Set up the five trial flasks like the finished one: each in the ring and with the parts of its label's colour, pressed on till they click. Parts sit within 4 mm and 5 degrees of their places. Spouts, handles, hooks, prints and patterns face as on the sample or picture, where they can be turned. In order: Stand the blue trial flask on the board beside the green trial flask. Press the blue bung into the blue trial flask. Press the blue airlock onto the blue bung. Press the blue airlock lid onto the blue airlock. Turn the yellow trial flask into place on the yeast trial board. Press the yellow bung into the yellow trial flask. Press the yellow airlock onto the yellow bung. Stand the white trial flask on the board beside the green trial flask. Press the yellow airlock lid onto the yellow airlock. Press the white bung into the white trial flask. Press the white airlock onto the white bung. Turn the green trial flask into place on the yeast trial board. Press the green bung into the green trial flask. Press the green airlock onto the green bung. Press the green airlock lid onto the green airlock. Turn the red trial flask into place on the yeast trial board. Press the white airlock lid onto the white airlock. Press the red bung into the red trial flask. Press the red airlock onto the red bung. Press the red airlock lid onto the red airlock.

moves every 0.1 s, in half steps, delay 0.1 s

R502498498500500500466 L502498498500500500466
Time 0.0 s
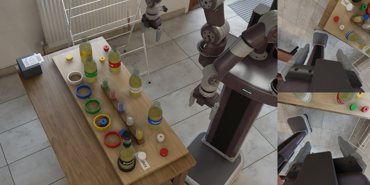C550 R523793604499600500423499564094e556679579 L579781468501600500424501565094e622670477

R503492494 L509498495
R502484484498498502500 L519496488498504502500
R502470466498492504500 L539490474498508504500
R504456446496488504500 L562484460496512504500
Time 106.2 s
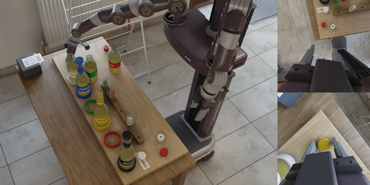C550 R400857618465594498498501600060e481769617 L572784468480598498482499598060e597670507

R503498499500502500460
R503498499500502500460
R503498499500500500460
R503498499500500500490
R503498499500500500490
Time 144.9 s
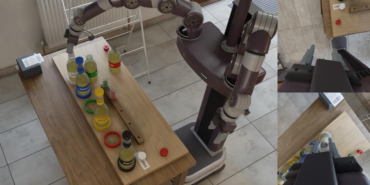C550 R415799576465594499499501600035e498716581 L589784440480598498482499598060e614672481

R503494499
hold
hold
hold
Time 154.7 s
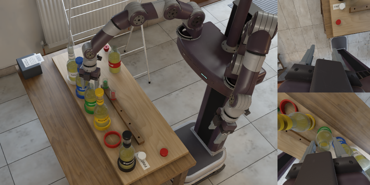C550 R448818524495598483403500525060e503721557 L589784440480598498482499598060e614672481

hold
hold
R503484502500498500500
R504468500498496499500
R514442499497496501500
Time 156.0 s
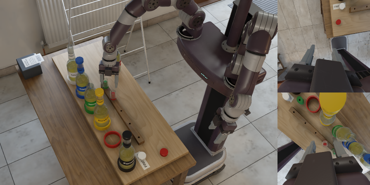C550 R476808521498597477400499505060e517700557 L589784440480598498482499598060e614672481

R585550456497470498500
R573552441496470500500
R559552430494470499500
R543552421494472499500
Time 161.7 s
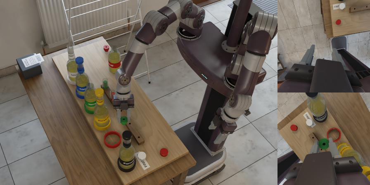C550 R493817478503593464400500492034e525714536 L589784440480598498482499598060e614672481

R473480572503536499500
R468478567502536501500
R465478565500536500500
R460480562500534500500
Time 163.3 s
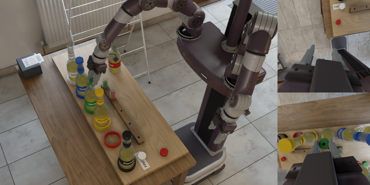C550 R450801523472594479443502582034e513700558 L589784440480598498482499598060e614672481

R494504506500506500500
R498500503
hold
hold
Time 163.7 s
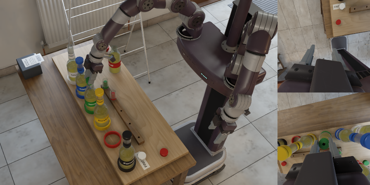C550 R447802524470594481448501585034e512702558 L589784440480598498482499598060e614672481

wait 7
R502498501
hold
hold
R503506502499502502500
R503514502
R503520502
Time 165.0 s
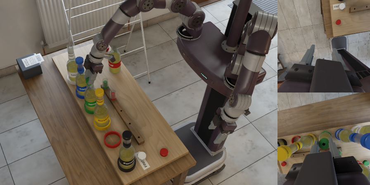C550 R447802524470593481448501585034e511702558 L589784440480598498482499598060e614672481

R503520502
R503516502
R502510501
R502506501
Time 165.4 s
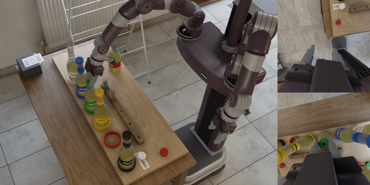C550 R447807524470593481448501586034e510705557 L589784440480598498482499598060e614672481

hold
hold
hold
R502506501
R502514501
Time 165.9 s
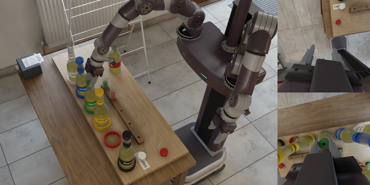C550 R447808524470593481448501586034e510706557 L589784440480598498482499598060e614672481

R500520500
R500524500
R502532501
R502538501
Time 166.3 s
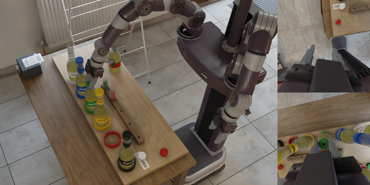C550 R447810524469593480448501586034e509707557 L590784440480598498482499598060e614672481

R502534501501500498490
R502534501501500498490
R503534499500498496490
hold
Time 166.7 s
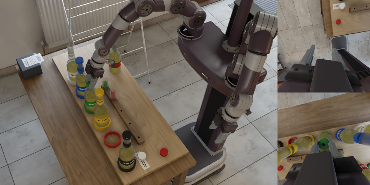C550 R447810524468593480449501586033e509708557 L590784440480598498482499598060e614672481

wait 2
R503520499
R504508500
R504502500
R504500500501498498527
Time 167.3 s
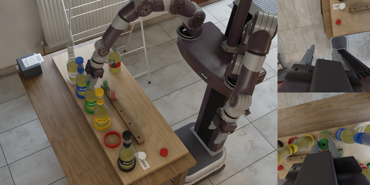C550 R447810524469593481449501586033e509708557 L589784440480598498482499598060e614672481

R504498500
R503496502498500499500
hold
R502498501
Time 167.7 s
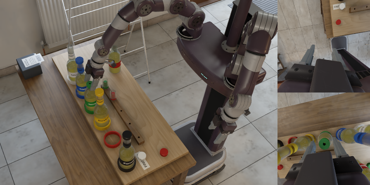C550 R447810524469593481448501586060e510707557 L589784440480598498482499598060e614672481

hold
hold
hold
R502488504
R503474507501502498500
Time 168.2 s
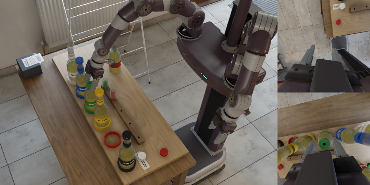C550 R448810524469593480448501586060e509707557 L589784440480598498482499598060e614672481

R509464520502504497500
R519466537503506495500
R529488560504512493500
R536520576505516491500
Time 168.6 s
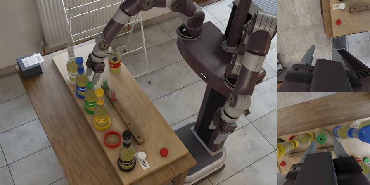C550 R450804530471594483452501588060e512701559 L589784440480598498482499598060e614672481

R537542581505516491500
R536554580503516490500
R533564574503518490500
R531570565505516491500e471532517 Le500502500
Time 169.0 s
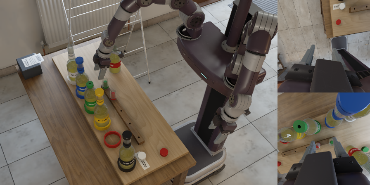C550 R457814547476596489463501593060e511701565 L589784440480598498482499598060e614672481

R525572551505512491500
R519568535502510492500
R512550519501506494500
R506528509
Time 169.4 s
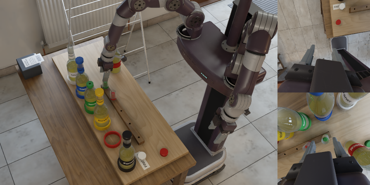C550 R462829556482598494472501596060e505710569 L589784440480598498482499598060e614672481

R505514503
R502506501
hold
hold
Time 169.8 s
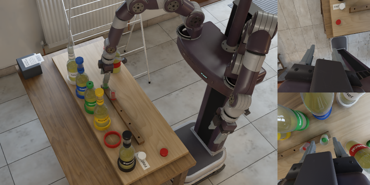C550 R462832557482598494472501596060e503714569 L589784440480598498482499598060e614672481

hold
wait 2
R502508501501502498500
R502522501
R502538501
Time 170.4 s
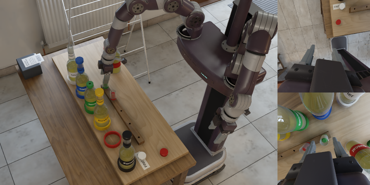C550 R462834557483598495473501596060e503714569 L589784440480598498482499598060e614672481

R503550502
R503542502
R502524501
R502512501
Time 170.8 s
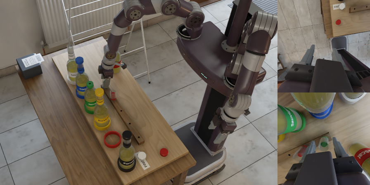C550 R462843557483598495473501596060e501723568 L589784440480598498482499598060e614672481

hold
R502500501
R502500501500500500460
R502500501500500500460
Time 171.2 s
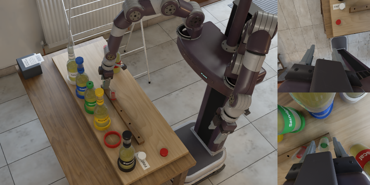C550 R462844557483598495473501596060e500724568 L589784440480598498482499598060e614672481

R502498501500500500460
R502498501500500500490
R502498501500500500490
R502498501500500500490
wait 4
R502484501
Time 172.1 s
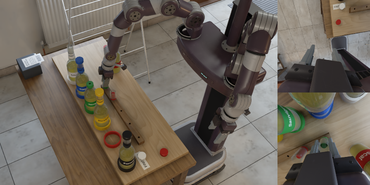C550 R462844557483598495473500596033e500724568 L589784440480598498482499598060e614672481

R502470501
R503454499500498500500
R504442493
R511430474500494500500
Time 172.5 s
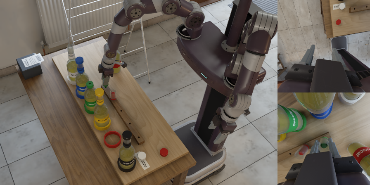C550 R462839557483598495472500596033e502719568 L589784440480598498482499598060e614672481

R521420454500490500500
R524420437501486498500
R523420427501484498500
R512420426498484499500
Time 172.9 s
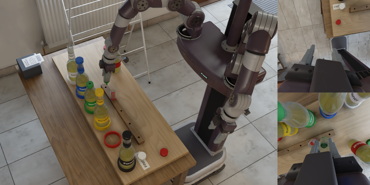C550 R466823548483598494466500594033e508706564 L589784440480598498482499598060e614672481

R498418431498488499500
R478416440498492499500
R460416450
R445418460
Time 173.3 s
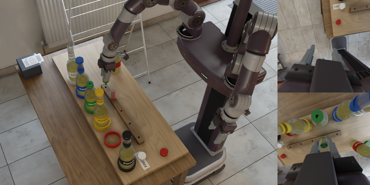C550 R465805533484598492458500591033e516696558 L589784440480598498482499598060e614672481

R434426469500502500500
R435444477500504500500
R442466484500506500500
R465494493
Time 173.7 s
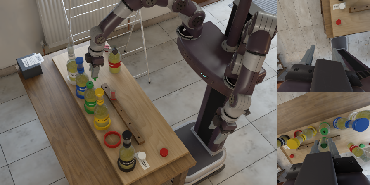C550 R452790525485599492459501591033e514697557 L589784440480598498482499598060e614672481

R485512498
R497512501
R502504501
R502502501
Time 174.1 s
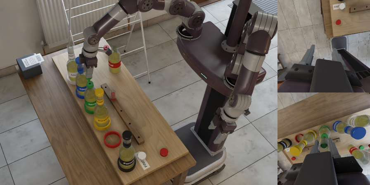C550 R447790524484598492460501592033e511701556 L589784440480598498482499598060e614672481

R502500501
hold
hold
hold
R502508504
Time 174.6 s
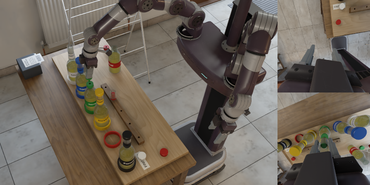C550 R447791524484598492460501592033e511701556 L589784440480598498482499598060e614672481

R502520504
R502524504
R502520501499498502500
R502516501
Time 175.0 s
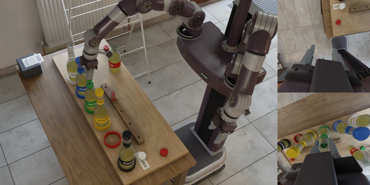C550 R447794524484598493460501592033e510703556 L589784440480598498482499598060e614672481

R503514502
hold
hold
hold
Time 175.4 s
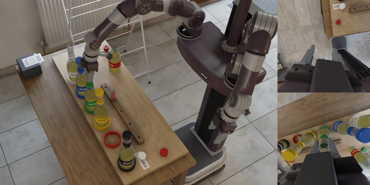C550 R447798524484598492459501591033e509704555 L589784440480598498482499598060e614672481

R502508501
R502518501
R499524502
R499526502
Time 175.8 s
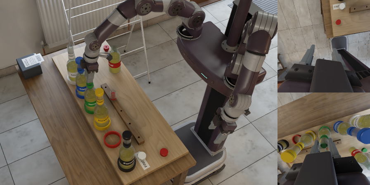C550 R447800524484598492460501591033e509705555 L589784440480598498482499598060e614672481

R502534501
R501542503
R499542502
hold
